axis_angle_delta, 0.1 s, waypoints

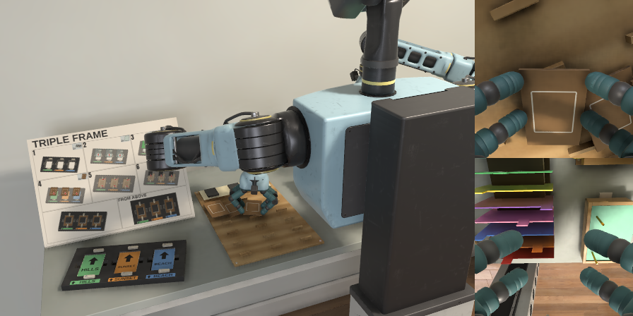R 398 -214 240, 0 1 -100, 0 -100 -1, 45, tips 19 -30 115, 19 30 115, -19 30 115, -19 -30 115. L 423 135 7, 0 9 -100, 37 93 9, 45, tips 19 31 115, 19 -30 114, -19 -31 115, -19 31 115. Base. Camera -674 511 726, 87 -27 -42, -32 -95 -5

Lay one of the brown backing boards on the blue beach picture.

right position: 0.1 0.0 0.0; rotation: -0.72 0.69 -0.08 0.1; thumb: 0.0 0.1 -0.1; index: 0.0 -0.1 0.0; middle: 0.0 0.0 0.0; ring: 0.0 0.0 0.1
left position: 0.0 0.0 -0.2; gripper: 4.5; thumb: 0.0 0.0 -0.1; index: 0.0 0.0 0.0; middle: 0.0 0.0 -0.1; ring: 0.0 0.0 -0.1
base: 0.0 0.0 0.0
